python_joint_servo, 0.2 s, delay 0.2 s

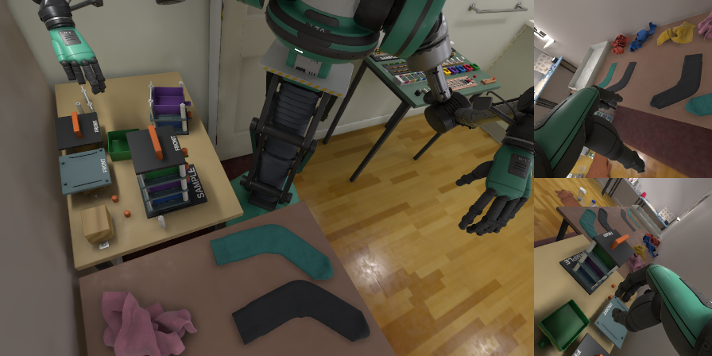R joints -18 59 34 87 102 -88 -77, 350 -500 1072, 10 9 -99, 51 85 13, 17, tips 15 31 124, 24 63 126, 6 63 125, -10 40 66, -21 39 60. L joints -2 45 35 124 54 -97 3, 380 430 1175, 0 0 -100, -100 0 0, 96, tips 15 12 123, 21 -106 124, 4 -106 126, -13 -107 122, -28 -104 102. Torso joints 425. Base. Camera 825 50 1599, -60 -5 -80, -32 93 18
right.servo_j([-0.308, 1.028, 0.588, 1.512, 1.788, -1.534, -1.342])
right.gripper.move(0.017)
right.move_thumb(0.015, 0.031, 0.124)
right.move_index(0.024, 0.063, 0.126)
right.move_middle(0.006, 0.063, 0.125)
right.move_ring(-0.010, 0.040, 0.066)
right.move_little(-0.021, 0.039, 0.060)
left.servo_j([-0.038, 0.779, 0.603, 2.158, 0.947, -1.695, 0.052])
left.gripper.move(0.096)
left.move_thumb(0.015, 0.012, 0.123)
left.move_index(0.021, -0.106, 0.124)
left.move_middle(0.004, -0.106, 0.126)
left.move_ring(-0.013, -0.107, 0.122)
left.move_little(-0.028, -0.104, 0.102)
torso.move(0.425)
base.move(0.000, 0.000, 0.000)

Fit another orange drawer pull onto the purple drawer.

right.servo_j([-0.160, 0.962, 0.299, 1.344, 1.730, -1.418, -1.549])
right.move_index(0.024, 0.063, 0.125)
right.move_ring(-0.010, 0.041, 0.066)
left.servo_j([-0.038, 0.779, 0.601, 2.157, 0.946, -1.693, 0.052])
